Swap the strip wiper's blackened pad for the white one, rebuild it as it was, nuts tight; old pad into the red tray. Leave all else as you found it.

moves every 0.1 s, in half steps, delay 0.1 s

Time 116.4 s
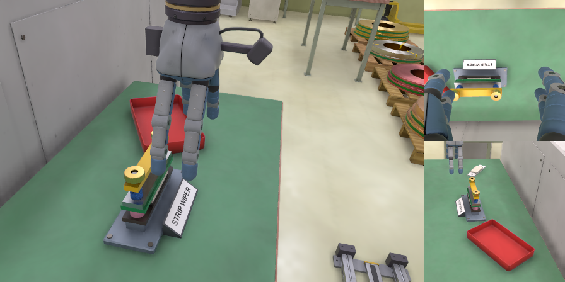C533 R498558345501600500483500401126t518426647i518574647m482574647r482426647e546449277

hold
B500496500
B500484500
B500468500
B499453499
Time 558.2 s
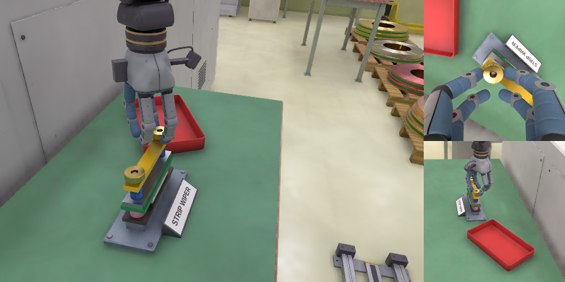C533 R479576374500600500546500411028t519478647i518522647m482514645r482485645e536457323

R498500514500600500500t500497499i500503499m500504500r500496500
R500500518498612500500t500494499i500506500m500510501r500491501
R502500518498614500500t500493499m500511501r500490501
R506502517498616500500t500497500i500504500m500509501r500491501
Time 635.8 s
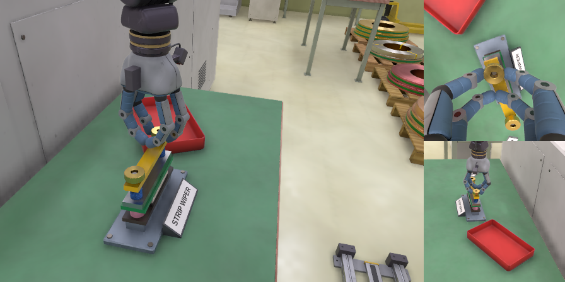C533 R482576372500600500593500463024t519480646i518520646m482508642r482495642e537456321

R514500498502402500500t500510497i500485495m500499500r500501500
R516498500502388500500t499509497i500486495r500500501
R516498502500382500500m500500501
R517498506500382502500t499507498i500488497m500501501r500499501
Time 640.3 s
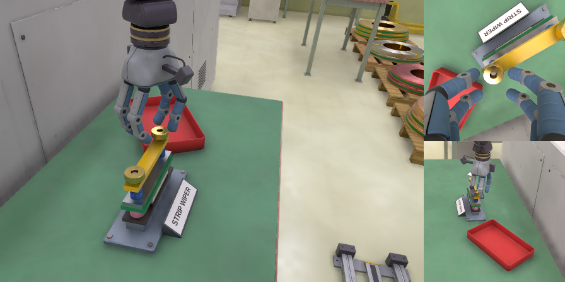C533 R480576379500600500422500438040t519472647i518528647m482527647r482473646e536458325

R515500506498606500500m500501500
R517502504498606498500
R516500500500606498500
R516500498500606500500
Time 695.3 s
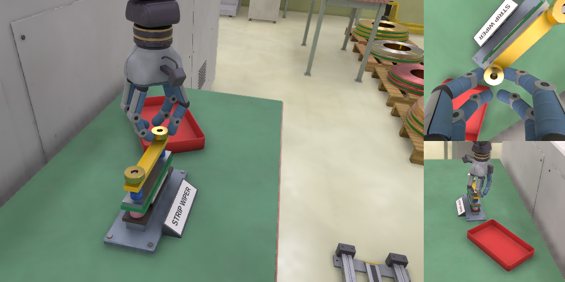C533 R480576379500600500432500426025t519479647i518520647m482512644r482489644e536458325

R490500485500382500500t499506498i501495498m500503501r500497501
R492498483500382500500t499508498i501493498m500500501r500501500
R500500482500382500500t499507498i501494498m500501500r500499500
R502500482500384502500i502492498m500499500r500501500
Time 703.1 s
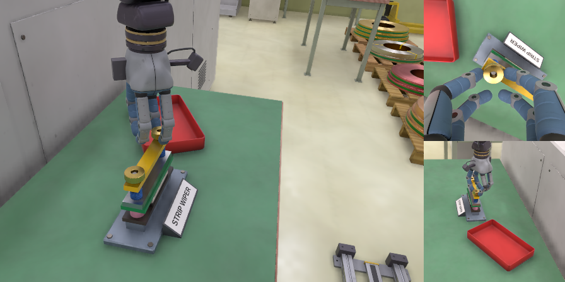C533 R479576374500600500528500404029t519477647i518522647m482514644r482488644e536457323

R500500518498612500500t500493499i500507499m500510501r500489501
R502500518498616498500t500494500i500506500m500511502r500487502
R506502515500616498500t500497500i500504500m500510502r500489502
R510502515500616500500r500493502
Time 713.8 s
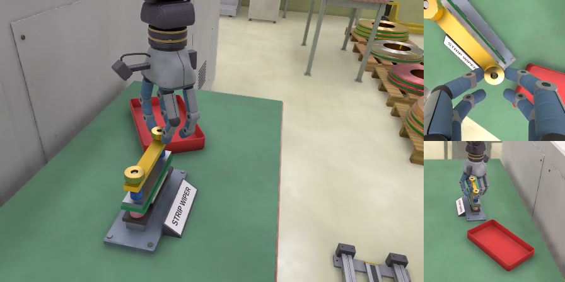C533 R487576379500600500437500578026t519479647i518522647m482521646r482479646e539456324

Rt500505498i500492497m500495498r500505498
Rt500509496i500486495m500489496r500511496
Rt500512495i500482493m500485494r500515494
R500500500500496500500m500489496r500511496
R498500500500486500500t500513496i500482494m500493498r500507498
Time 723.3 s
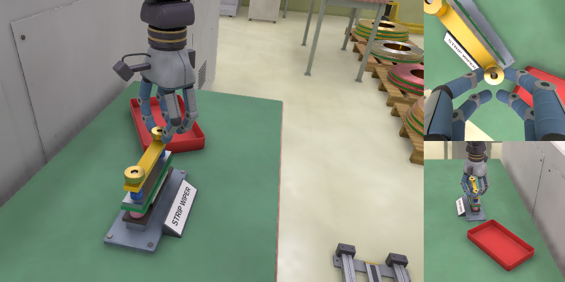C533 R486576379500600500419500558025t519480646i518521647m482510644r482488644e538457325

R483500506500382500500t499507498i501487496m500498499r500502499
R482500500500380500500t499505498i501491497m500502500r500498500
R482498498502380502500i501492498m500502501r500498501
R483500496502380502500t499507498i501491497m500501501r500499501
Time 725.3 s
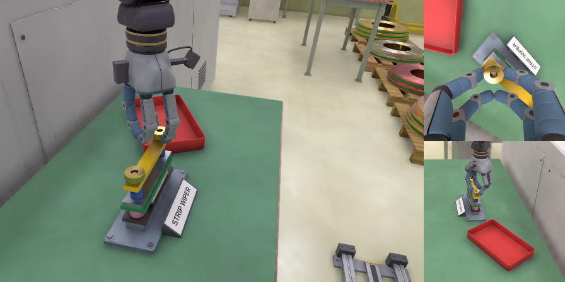C533 R480576373500600500557500418025t519479647i518520646m482507643r482491643e536457322

R496500504500534500500t500499499m500503500r500497500
R497500508500558500500t500499500i500501500
R497500512500586500500t500499500i500501500m500503500r500497500
R498500516498604500500t500495500i500505500m500506501r500494501
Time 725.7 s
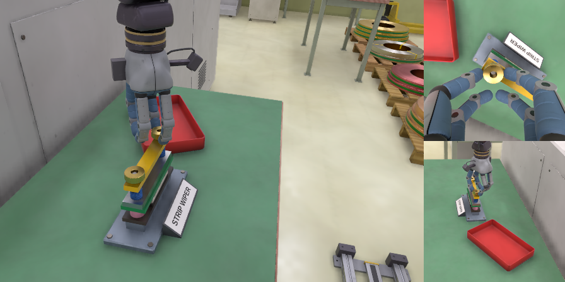C533 R479576374500600500529500404029t519477647i518521647m482510643r482489643e536457323

R500500518498610500500t500493500i500507500m500514502r500487502
R504500518498610500500t500495500m500515503r500487503
R508502515500612498500t500499500i500503500m500512502r500489502
R510502513500612498500m500507501
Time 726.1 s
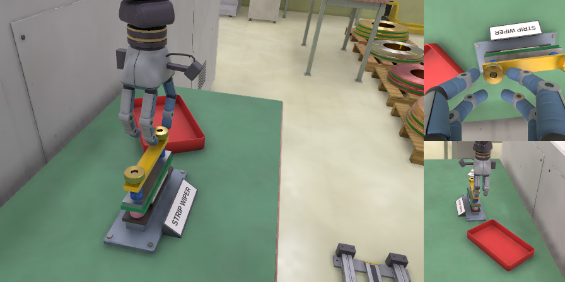C533 R479576378499600500454500411041t519471647i518528647m482522646r482477646e535458325

R511500511500612500500m500504501r500496501
R515498508498610500500
R517500506498610500500r500499500
R516502502498612500500
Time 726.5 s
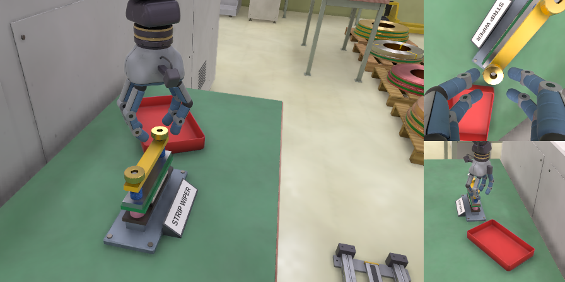C533 R482576380500600500405500469040t519472647i518528647m482528647r482472647e537458326

R516500500500612500500
R516500496500612500500
R515500494500610500500
R515500490498612500500
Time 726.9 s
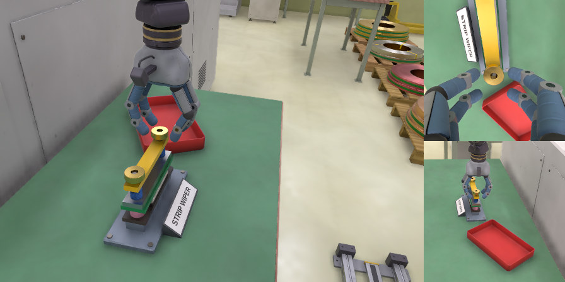C533 R485576380500600500411500545040t519472647i518528647m482528647r482472646e539457325

R513500488498612500500
R508500485498612498500
R506500483498610498500
R503500488500588500500
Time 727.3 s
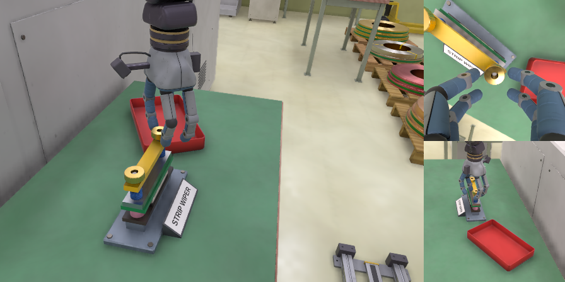C533 R487576377500600500469500595040t519472647i518528647m482528647r482472646e540456323

R501500494500546500500
R500500498500514500500
hold
hold
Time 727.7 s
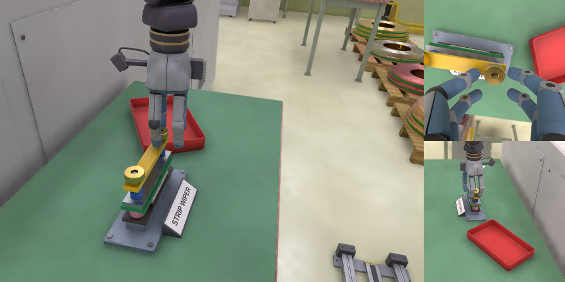C533 R488576376500600500499500600040t519472647i518528647m482528647r482472646e540455323

Rt500503500i500496500m500496500r500503500
Rt500507500i500495500m500495500r500505500
Ri500495500m500495500
Rt500505500i500495500m500495500r500505500
Rt500505500i500495500m500495500r500504500
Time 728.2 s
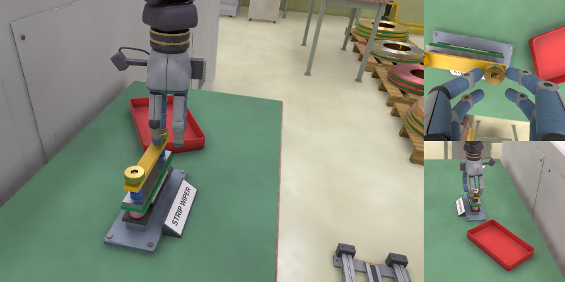C533 R488576376500600500498500600029t519478647i518523647m482523647r482477646e540455323

Ri500495500m500495500r500504500
Rt500503499i500495498m500496498r500503499
Rt500507497i500489496m500491496r500509497
Rt500511495i500483493m500486494r500514494
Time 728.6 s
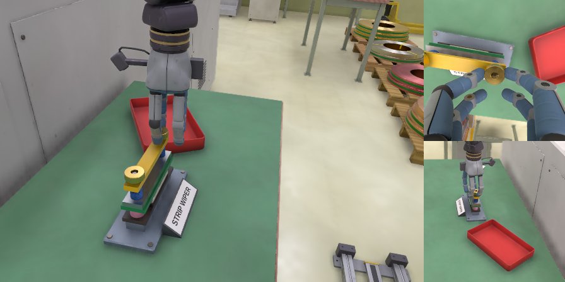C533 R488576376500600500498500600026t519480647i518522647m482518646r482481646e540455323

hold
R500500500500494500500t500512496i500482494m500491497r500509497
R500500502500486500500m500496499
R500500504500470500500r500502500
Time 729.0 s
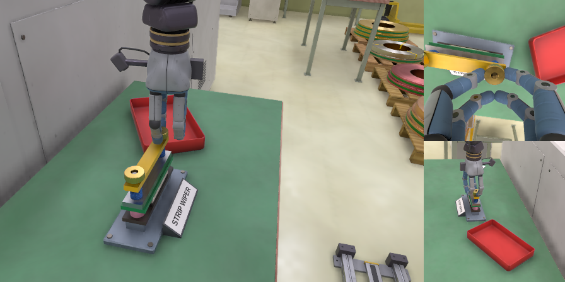C533 R488576376500600500497500600024t519481646i518521646m482506641r482493641e540455323

R499498508500450500500
R495498511500426500500t499511497i500483495m500499500r500501500
R493500513502404500500t499510497i500484495r500500501
R491500513502390500500t499509497i500486496m500501501r500499501
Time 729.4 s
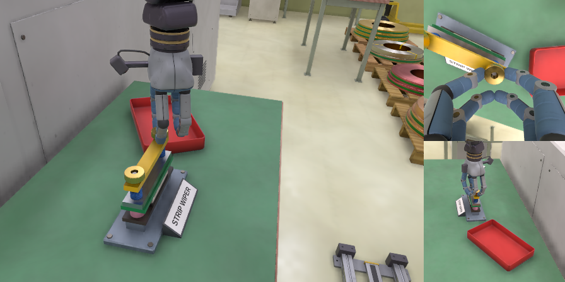C533 R487576378500600500457500590023t519481647i518520647m482507642r482493642e539456324

R491500513500386500500t499507497i500489496m500503501r500497501
R485500510500384500500t499505498i500491497m500505502r500495501
R485500508502384502500t499504499i500493498m500507502r500493502
R482500504502384502500m500505502r500495502
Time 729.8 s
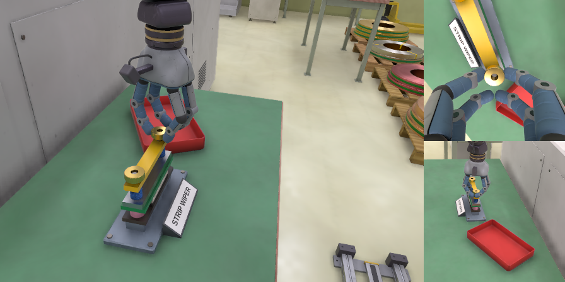C533 R485576380500600500406500533025t519480647i518520647m482510643r482489643e538457325

R482500500500386500500t499509497i500488496m500499499r500502499
R482500498502386500500t499511496i501485495m500493498r500507498
R483500494502386500500i501486496
R485498490502384500500m500496499r500504499
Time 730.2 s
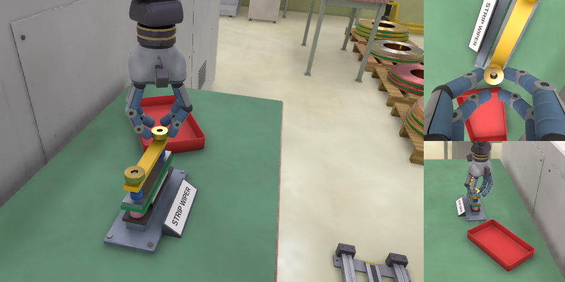C533 R482576380500600500406500465024t519480647i518520647m482511644r482489644e536458326

R485500490500384500500t499510497i501489496m500500499r500500499
R490500485500384500500t500508498i501490497m500503501r500497501
R490500485500386502500t499507498i501493498m500505502r500495502
R496500482500386502500t499505498i501494498m500506502r500494502
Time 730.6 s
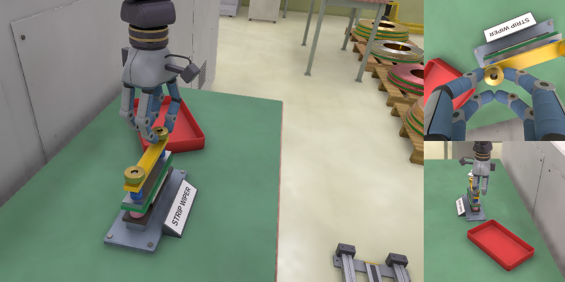C533 R479576377500600500470500405024t519479647i518520647m482508643r482491643e535458324

R500500482500386502500t499506498i501494498
R502500484502396500500i501494498
R505500487502416500500t500509497i501491497m500498499r500502499
R505500491500444500500t500512495i501485494m500492497r500508497
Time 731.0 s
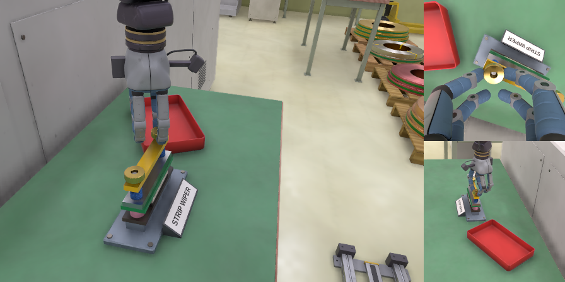C533 R479576374500600500543500410026t518479647i518521647m482513644r482486645e536457322

Rt500513495i501483494m500490496r500509496
R502500498500494500500t500514495i501483494r500508497
Rm500496499
Rt499513496i501484495m500498500r500502500
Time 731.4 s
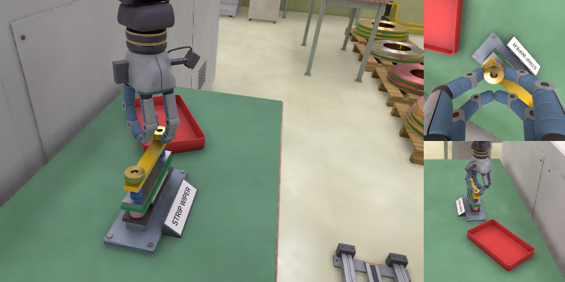C533 R480576373500600500558500418024t519480646i518520646m482506642r482493642e536457322

R500498500500502500500t500507498i500492498m500499500r500501500
R500498500500508500500t500501500i500501500m500500499r500500499
R498500502500520500500t500500499r500499500
R496500504500536500500t500500499m500501500
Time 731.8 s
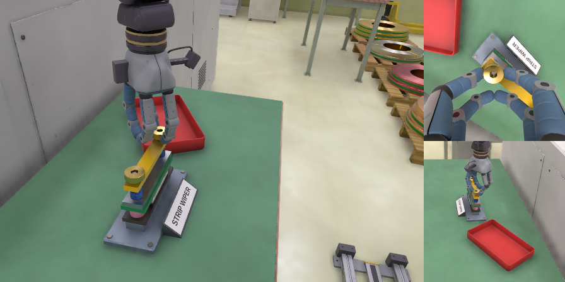C533 R479576373500600500553500415027t519478647i518521647m482507642r482492642e536457322

R497500508500560500500t500500499i500501499m500501500r500499500
R498500514498588500500t500499500i500501500m500502500r500498500
R500500516498608500500t500496500i500505500m500506501r500494501
R500500518498614500500t500492500i500507500m500515503r500486503
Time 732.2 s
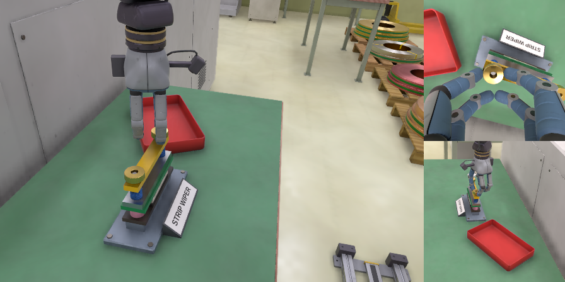C533 R479576376500600500499500400030t519476647i518522646m482509642r482490642e535458324

R504500516500616498500t500494500i500506500m500516504r500485503
R508502517500616498500t500498500i500503500m500514503r500487503
R512500513500616500500m500509502r500492502
R514500513498616500500
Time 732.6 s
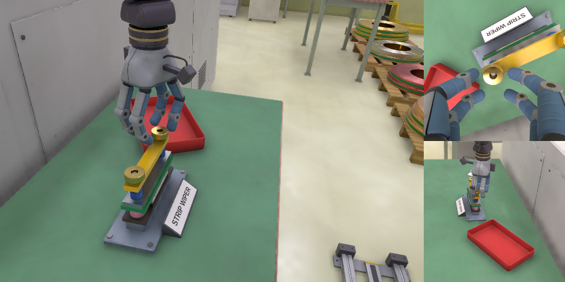C533 R480576379500600500427500431041t519471647i518528646m482525646r482475646e536458325

R515500508498616500500
R517502506500616500500r500498500
R518500500500616500500
R518500498498616500500
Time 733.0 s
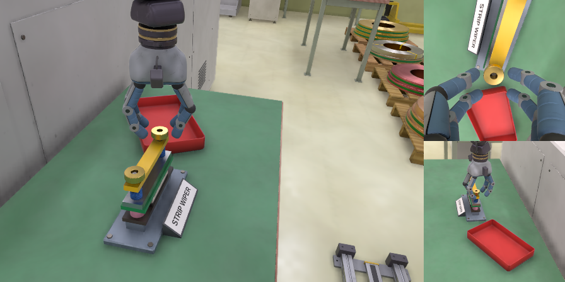C533 R484576380500600500400500506040t519471647i518528646m482527646r482472646e537458326

R516500496498616500500
R515500492500616500500
R513500488500616498500
R510498485498616500500
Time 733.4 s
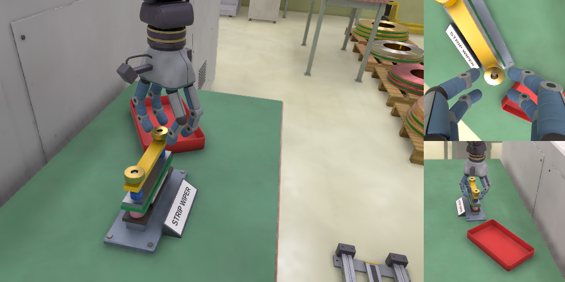C533 R486576379500600500428499570040t519471647i518528646m482527646r482472646e539457325

R506502483498616500500
R504500483500616500500
R500500484500616498500
R498498482498616500500
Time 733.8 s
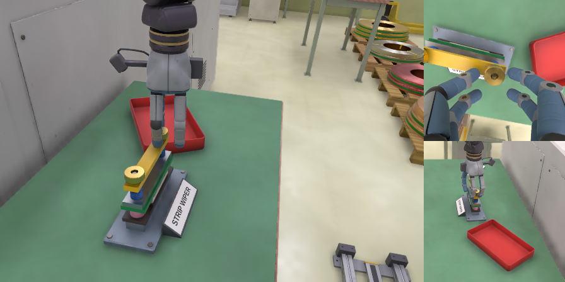C533 R488576375500600500512499599040t519471647i518528646m482527646r482472646e540455322

R494502483498616500500
R490500485498616500500
R486500487500616500500
R485500490500616500500
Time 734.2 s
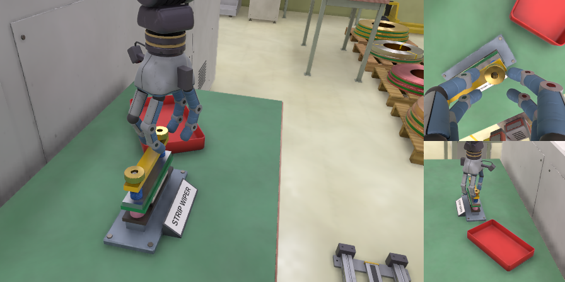C533 R486576372500600500580500560040t519471647i518528646m482527646r482472646e540455321

R483502494498616500500
R484500498498616500500
R482500500498616500500
R482500502500616498500
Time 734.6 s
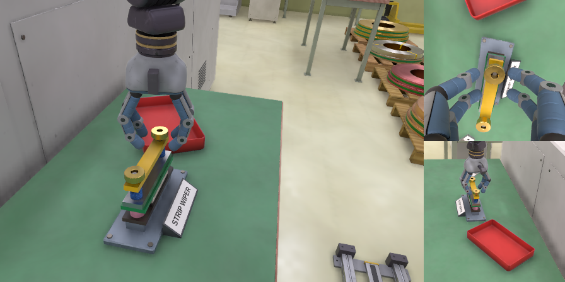C533 R482576371499600500599501483040t519471647i518528646m482527646r482472646e538455321

R487500506500592498500
R494500503500548500500
hold
hold
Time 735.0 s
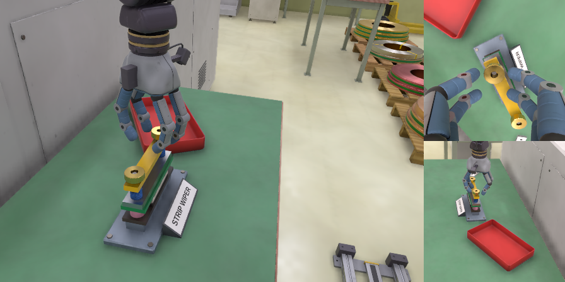C533 R481576372500600500583500445040t519471647i518528646m482527646r482472646e537456321

hold
Rt500504500i500497500m500497500r500503500
Rt500507500i500493500m500496500r500506500
Rt500505500i500496500r500509500
Rt500505500i500495500m500496500r500504500
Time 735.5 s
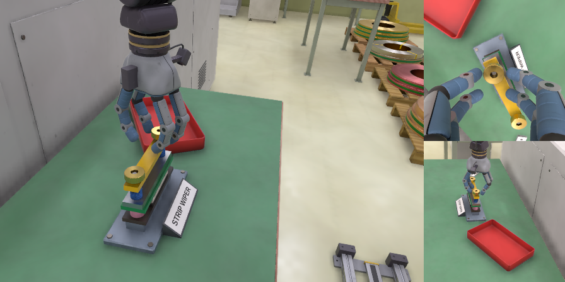C533 R481576372500600500583500445030t519477647i518523646m482524646r482476646e537456321

Rt500505500i500496500m500496500r500504500
Ri500496500m500496500r500503500
Rt500500499i500501500m500496500
R500500500t500505498i500494498m500496499r500504499
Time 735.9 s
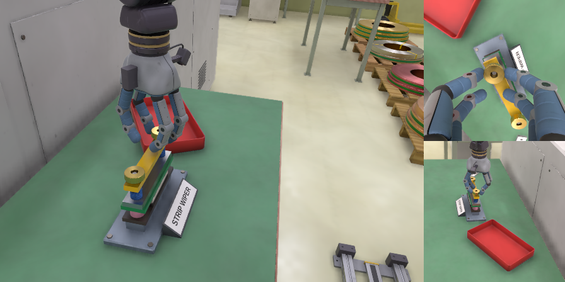C533 R481576372500600500583500445027t519479647i518522647m482520646r482480646e537456321

Rt500509497i500488496m500491497r500509497
Rt500513496i500482494m500487495r500514495
R502500500500496500500
R502500500500486500500t500513496i500482494m500492497r500508497
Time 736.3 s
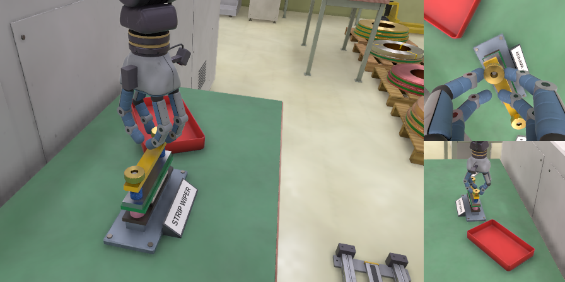C533 R481577372500600500584500446024t519480646i518520646m482509642r482492642e537456322

R504498498500470500500i500483494
R508498497500450500500m500498500
R512500497500426500500t499511496i500485495m500500501r500501500
R516500498502402500500t499510497i500487496m500502501r500499501
